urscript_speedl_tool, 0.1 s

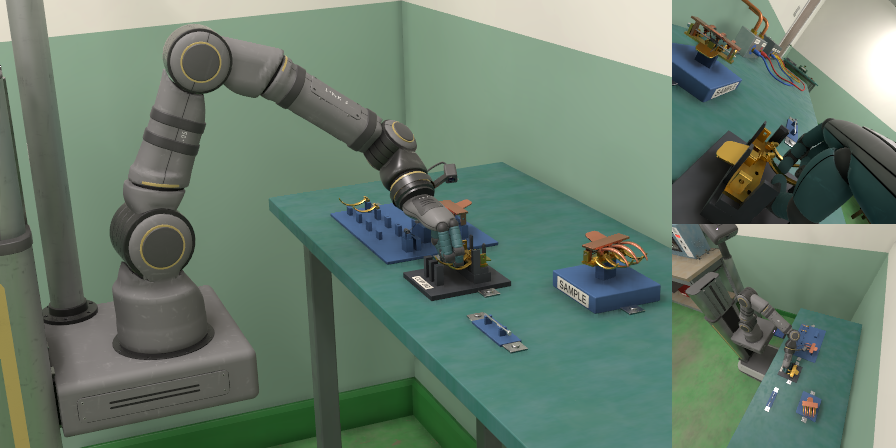R 136 576 1466, 24 94 -23, 22 -28 -93, 0, tips 15 30 90, 16 46 92, 6 36 58. Base. Camera 1399, -2 32 95, 100 5 0

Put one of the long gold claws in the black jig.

speedl(in_tool([0.000, 0.000, 0.000, 0.00, 0.00, 0.00]), a=5)
rq_move(245)
set_thumb([0.000, -0.017, 0.000])
set_index([-0.005, 0.014, -0.001])
set_middle([0.000, 0.000, 0.000])
set_base([0.000, 0.000, 0.00])
